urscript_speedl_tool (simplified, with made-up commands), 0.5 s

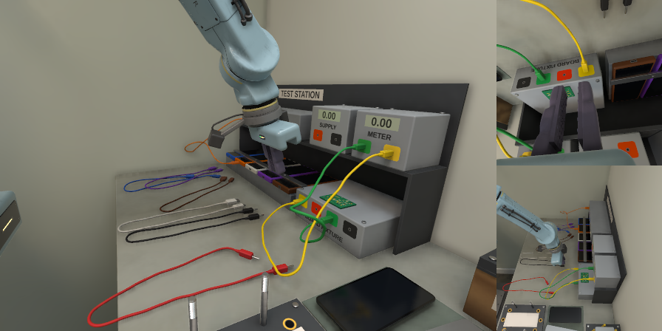R 52 138 477, 27 95 14, -44 -1 90, 14. Base. Camera 275, 1 28 96, 100 -2 0

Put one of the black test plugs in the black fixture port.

speedl(in_tool([0.131, 0.099, 0.116, 0.01, 0.09, 0.00]), a=5)
rq_move(216)
set_base([0.000, 0.000, 0.000])
